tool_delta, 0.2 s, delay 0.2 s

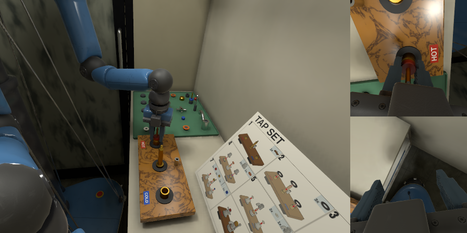R -91 379 41, 19 97 -16, -66 0 -75, 94. L -20 432 499, 0 100 0, -99 0 16, 25. Base. Camera 511, 6 56 83, 99 -11 0

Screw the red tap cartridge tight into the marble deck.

R500500500 L499500500500500602490 B500500500
